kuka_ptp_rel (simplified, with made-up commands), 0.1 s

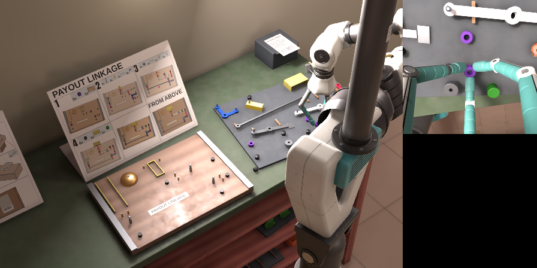R joints 61 95 -90 105 -96 61 -22, 315 -500 37, -1 0 -100, -83 -56 1, 12, tips 0 -12 199, 11 5 199, -11 7 200. Torso joints 469. Base. Camera -371 800 1395, 49 -53 -70, -76 -65 -4

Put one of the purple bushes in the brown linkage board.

PTP_REL {A1 0.84, A2 -0.99, A3 1.90, A4 1.63, A5 -0.21, A6 2.91, A7 2.52}
GRIP(0.0)
